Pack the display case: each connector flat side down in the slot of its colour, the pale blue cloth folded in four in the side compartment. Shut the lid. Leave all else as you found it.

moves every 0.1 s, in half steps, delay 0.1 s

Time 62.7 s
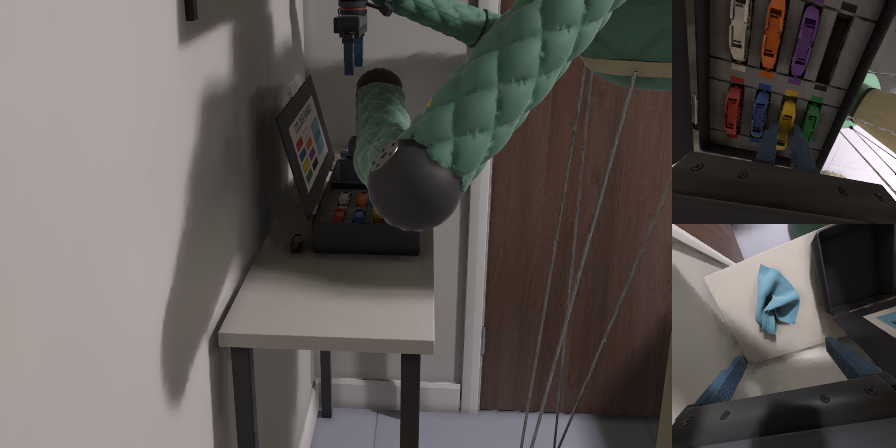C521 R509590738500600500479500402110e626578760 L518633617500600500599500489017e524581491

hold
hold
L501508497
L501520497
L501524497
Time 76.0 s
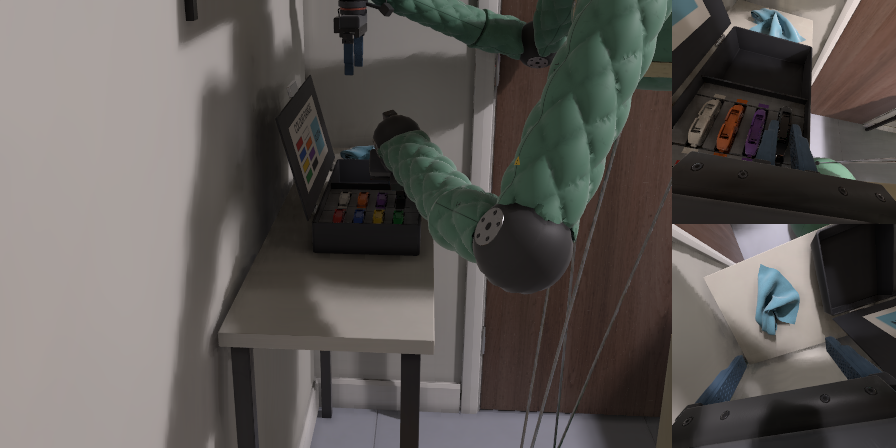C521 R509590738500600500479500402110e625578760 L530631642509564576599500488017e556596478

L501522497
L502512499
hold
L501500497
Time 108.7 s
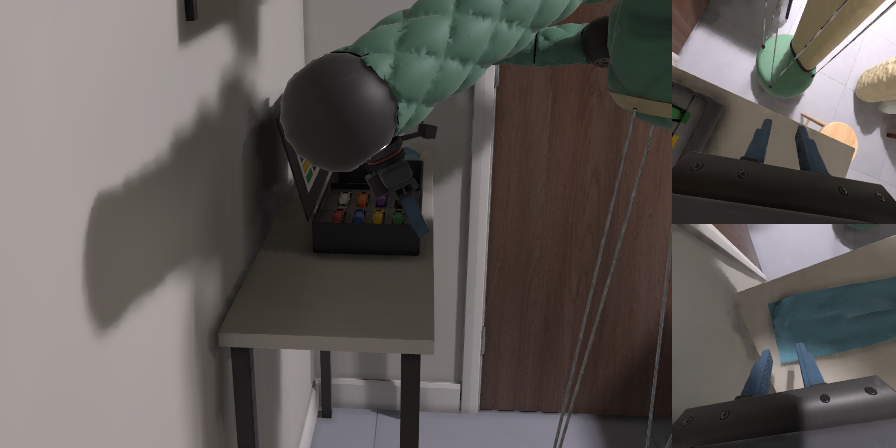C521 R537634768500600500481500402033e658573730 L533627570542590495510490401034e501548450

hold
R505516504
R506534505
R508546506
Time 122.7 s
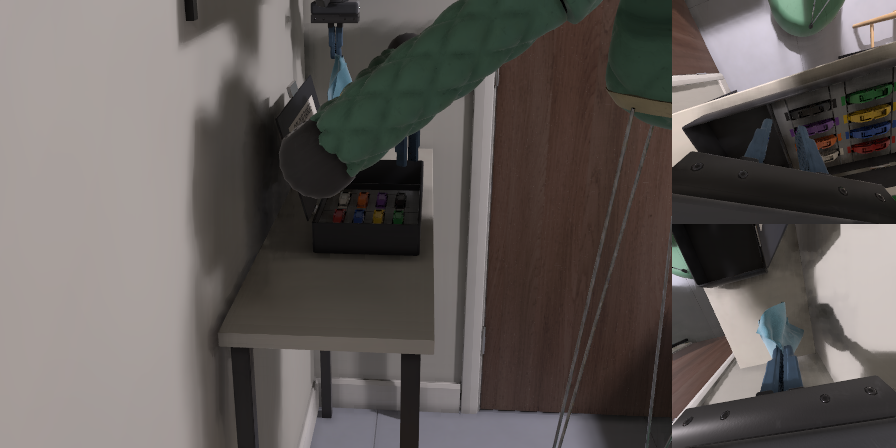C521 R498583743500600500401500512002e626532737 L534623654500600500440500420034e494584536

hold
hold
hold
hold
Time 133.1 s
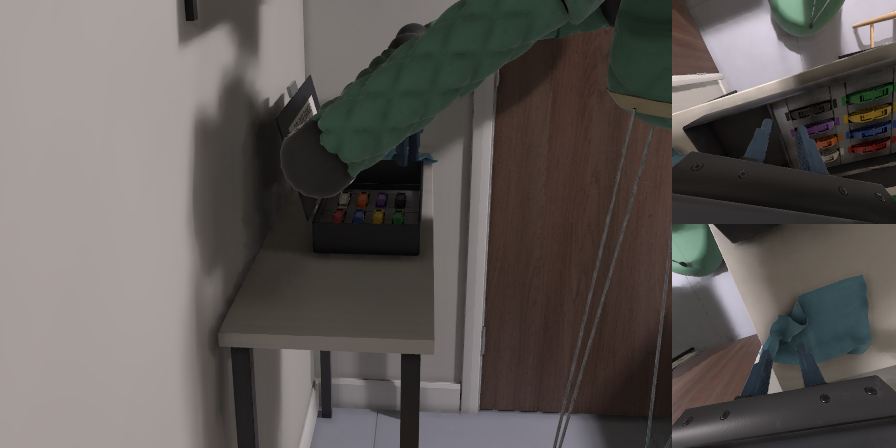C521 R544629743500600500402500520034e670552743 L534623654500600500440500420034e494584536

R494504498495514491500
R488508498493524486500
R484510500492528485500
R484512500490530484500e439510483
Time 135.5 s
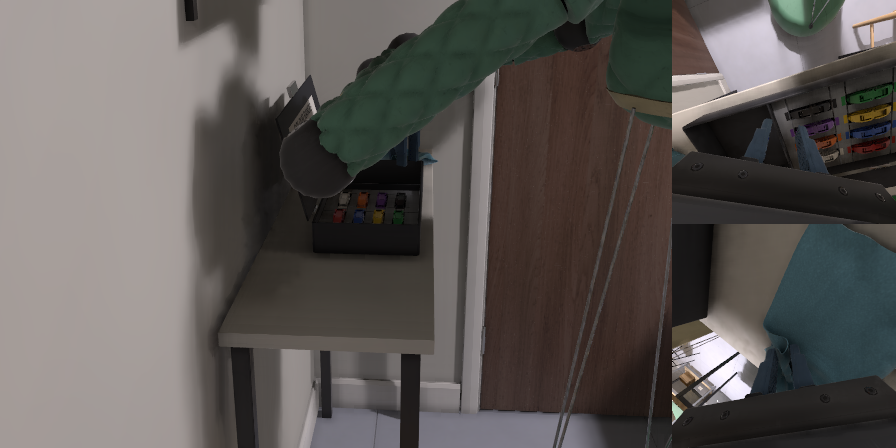C521 R536647741526590466445543572018e642563731 L534623654500600500440500420034e494584536

R501496498500500500491
R501496498502500501491
hold
R503498497500500500495
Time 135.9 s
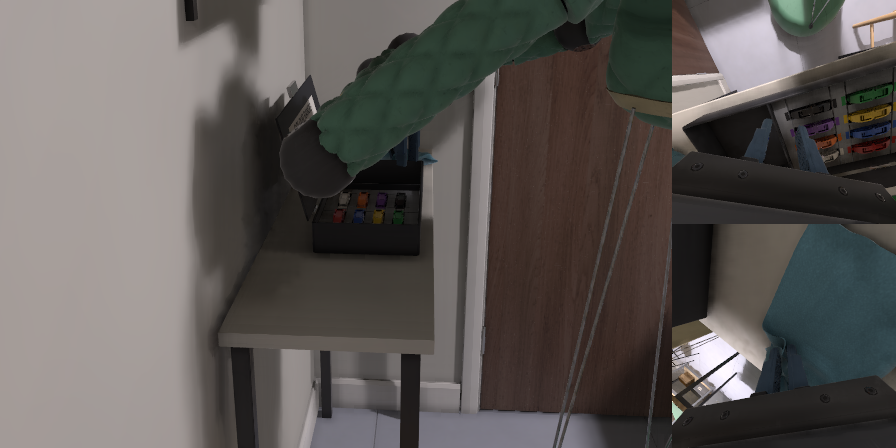C521 R536647741526591467445542572009e642563731 L534623654500600500440500420034e494584536

hold
hold
hold
hold
hold
hold
R501496498
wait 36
R504494493503494503500
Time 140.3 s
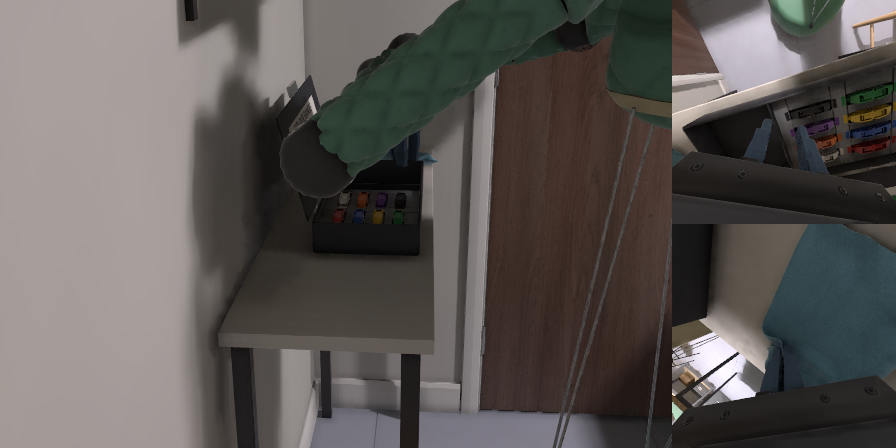C521 R536647741526591466445543572003e642564731 L534623654500600500440500420034e494584536

R505494488505486504500
R507492482506476505500
R506490477506470508500
R508492475508468509500
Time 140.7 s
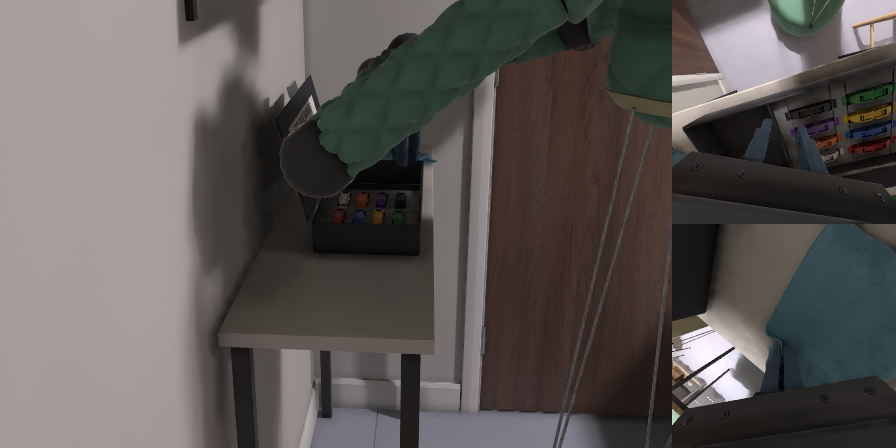C521 R537646740527592470440540569003e644563732 L534623654500600500440500420034e494584536

R511496475508468509500
R509498476507466511500
R506500477507466511500e500494503
R505504475507468511500
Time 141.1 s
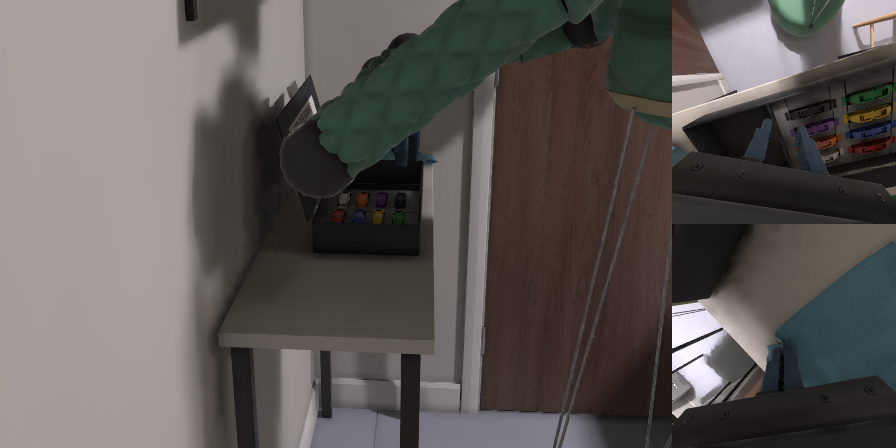C521 R538646735526595483421531553003e648562734 L534623654500600500440500420034e494584536

R505504478507472511500
R507504482505476509500
R503500487502484507500
R501498493500492503500
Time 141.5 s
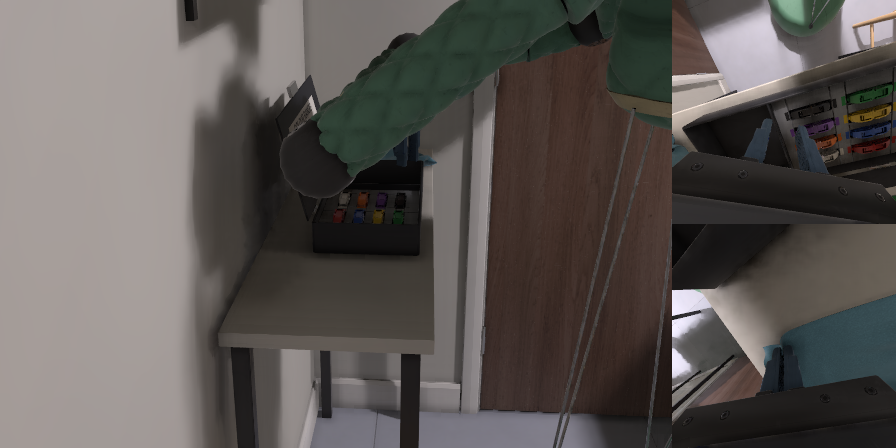C521 R539647731522597491410523538003e651561735 L534623654500600500440500420034e494584536

hold
hold
hold
Re489516488
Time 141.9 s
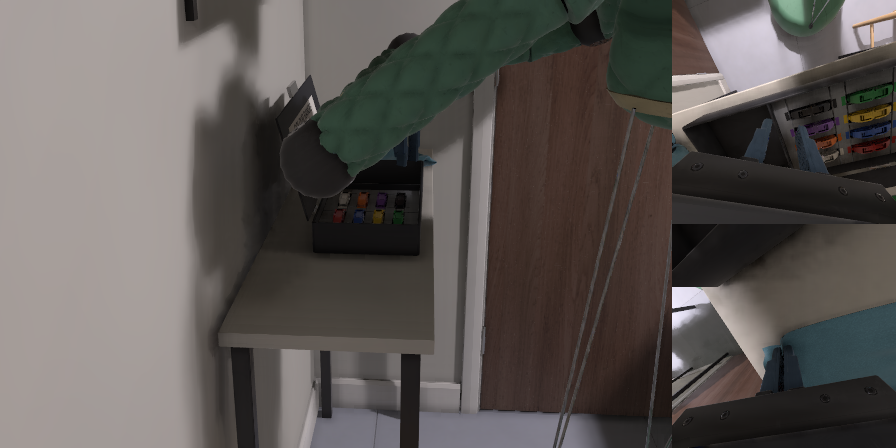C521 R539647730520598493408521533003e651561736 L534623654500600500440500420034e494584536

Re494540476
Re498560465
Re499568457
Re495566456
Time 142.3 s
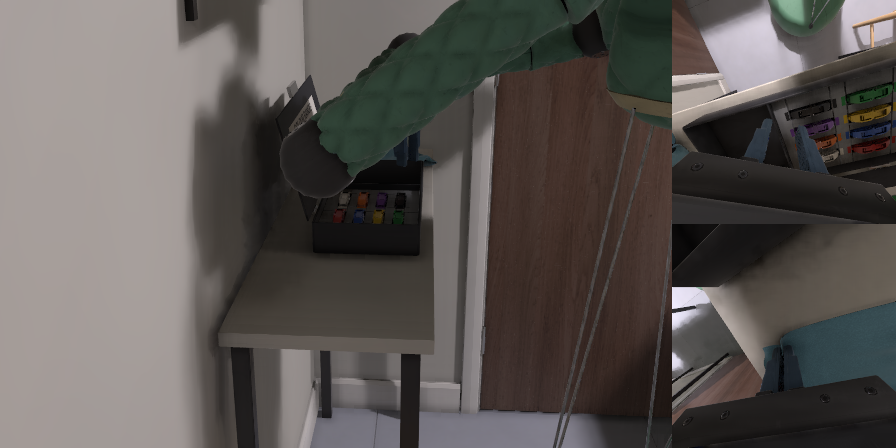C521 R539647730520598493408521533003e653568732 L534623654500600500440500420034e494584536

Re493564455
Re490562453
Re488562448
Re485560446
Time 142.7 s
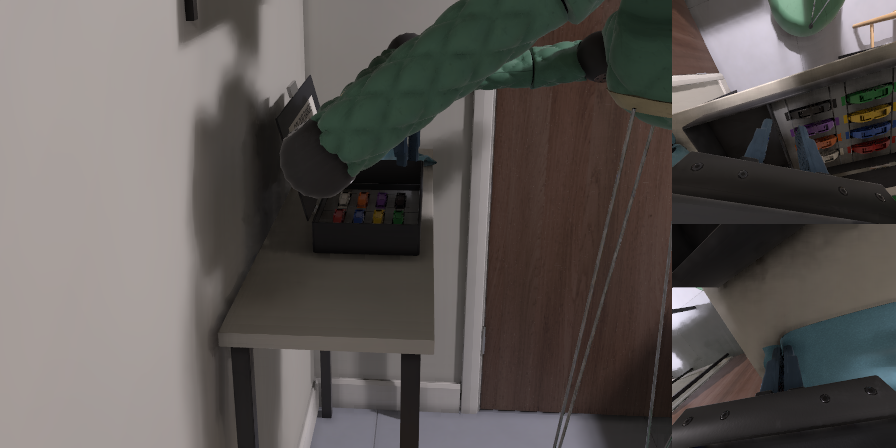C521 R539647730520598493408521533003e654581724 L534623654500600500440500420034e494584536

Re481556445
Re479552444
Re477550444
Re479534459
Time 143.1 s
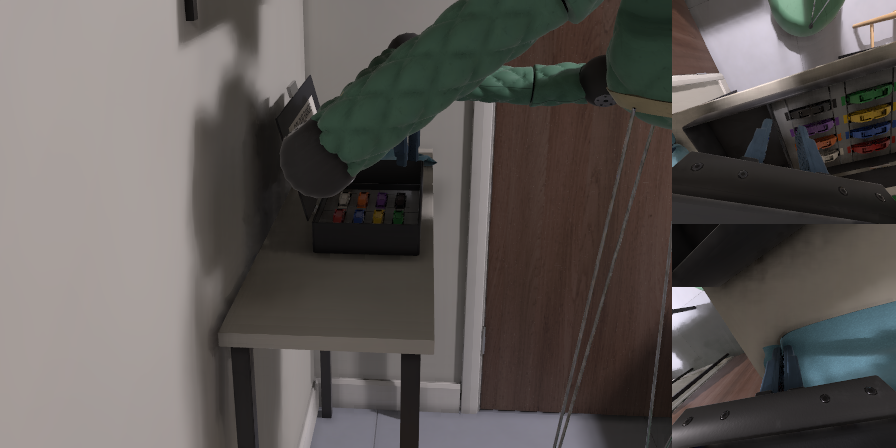C521 R539647730520598492408521533003e654593714 L534623654500600500440500420034e494584536

hold
hold
hold
R501498498500500500531
hold
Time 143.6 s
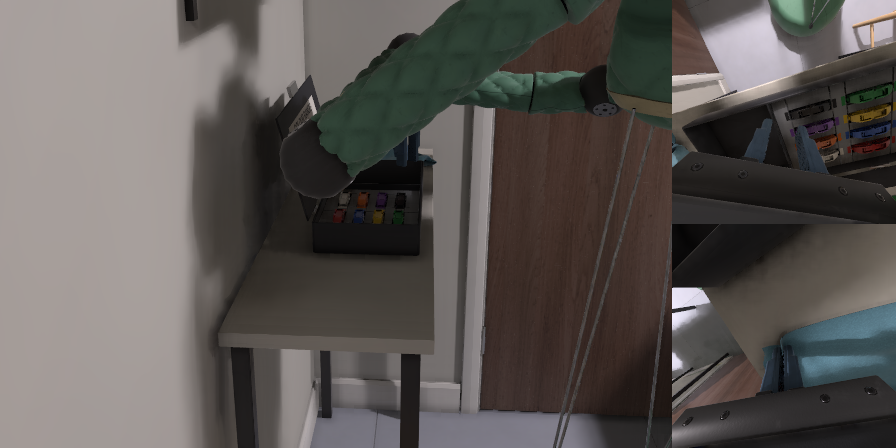C521 R539647730520598493408521533003e653597709 L534623654500600500440500420034e494584536

hold
hold
hold
hold
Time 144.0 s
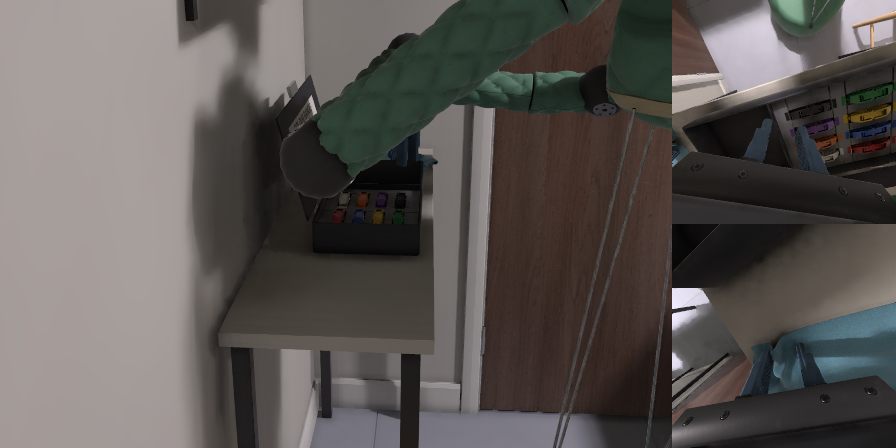C521 R539647730520598493408521533034e653597709 L534623654500600500440500420034e494584536

R501490498
R497470500
R496452502502502501500e485474521
R500450503503512505500e499466533
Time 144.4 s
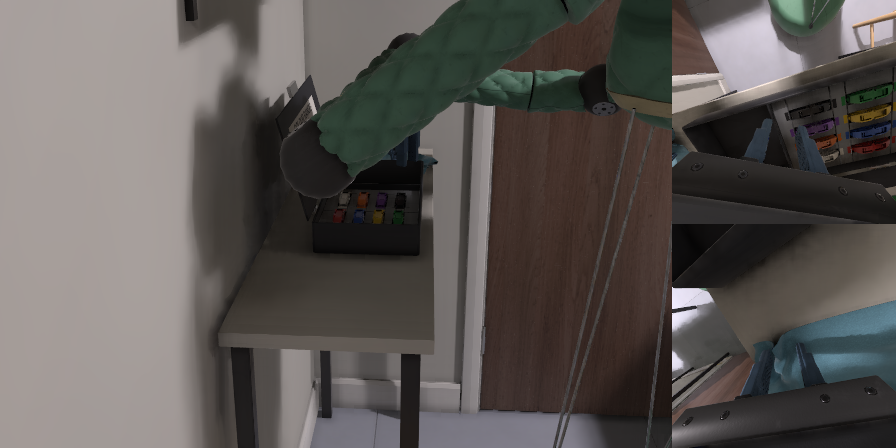C521 R539644730520598493408521533034e652597709 L534623654500600500440500420034e494584536

R507458504505524507500e510468535
R511476499506532508500e516480524
R510486498506534508500e515498507
R511490499507536511500e516512493
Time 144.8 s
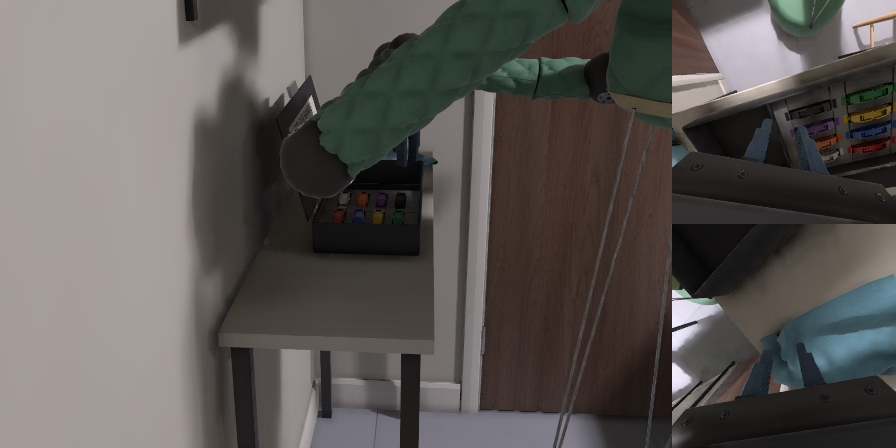C521 R540637730514599494414515549034e657592716 L534623654500600500440500420034e494584536

R513492497507536511500
R514494499507536511500
R514494499506536508500 L501498498
R516494500506534508500
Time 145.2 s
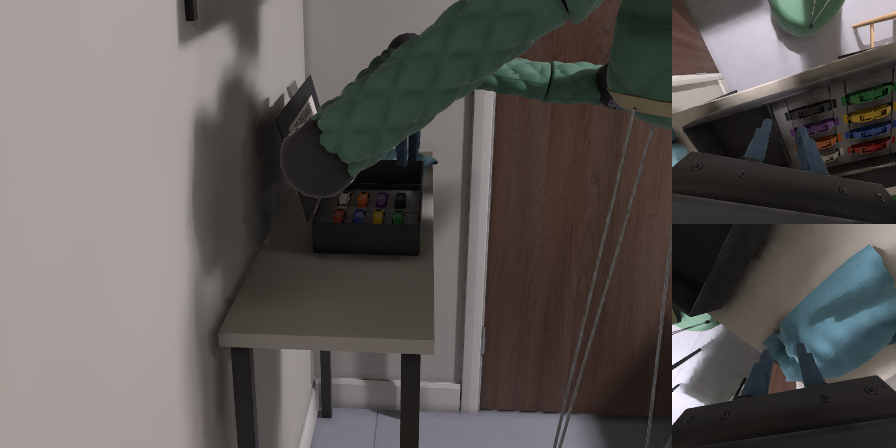C521 R542636730507600496427508568034e663595714 L534623654500600500440500420034e494584536

R514494499506532508500
R511496499505524507500
R507496498503516505500
R503496500503508503500
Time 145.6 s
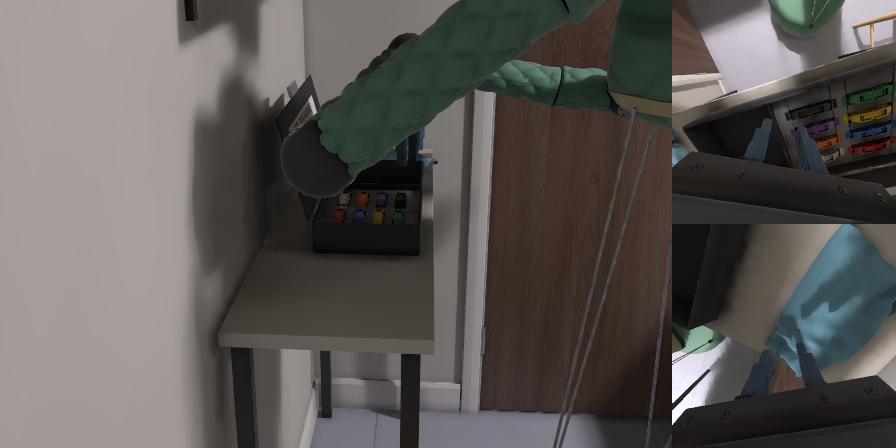C521 R544636730500600499445501583034e668599711 L534623654500600500440500420034e494584536

R501496498502504501500
hold
hold
hold
R511518491
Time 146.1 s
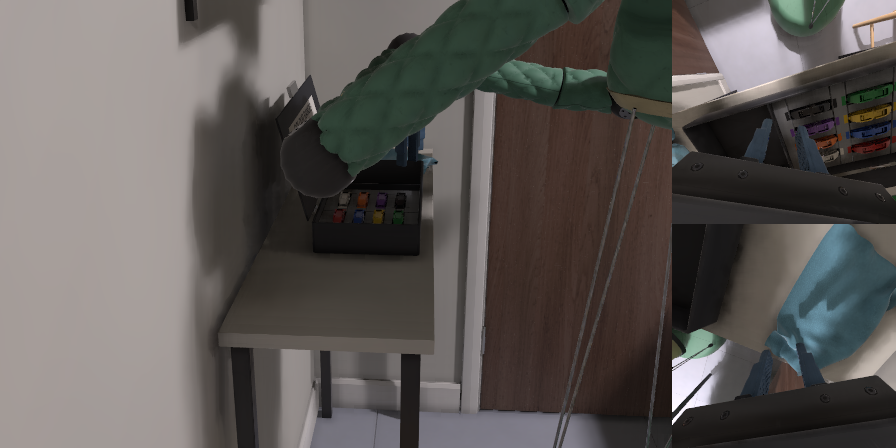C521 R544636730499600500447500585034e669600710 L534623654500600500440500420034e494584536

R520540483501500498500e509508492
R521550481
R513546487
R506544492
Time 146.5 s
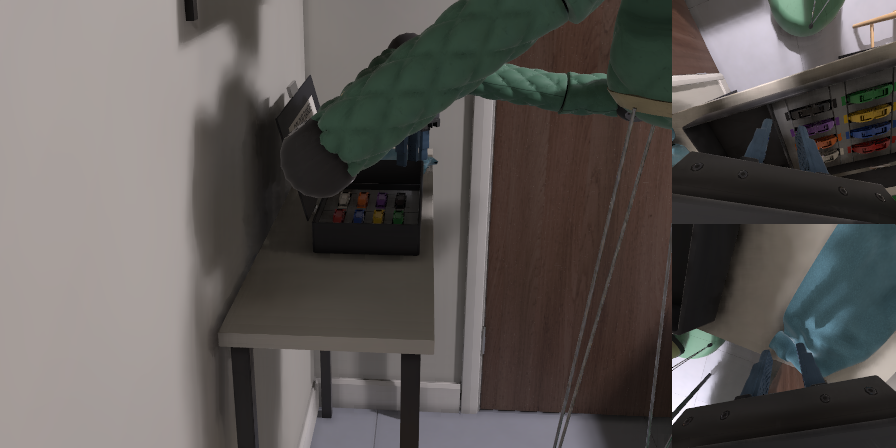C521 R547643728500600501447500585034e672601709 L534623654500600500440500420034e494584536

R503540497
R501522498
R501512498498498499466
hold
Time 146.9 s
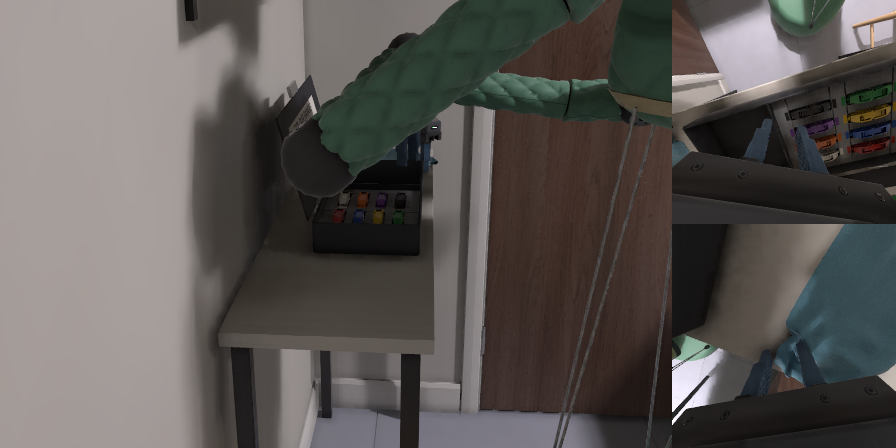C521 R548650727500600501447499585034e673603707 L534623654500600500440500420034e494584536

hold
hold
L500496503
R504498498500492500500 L493498520500502500500
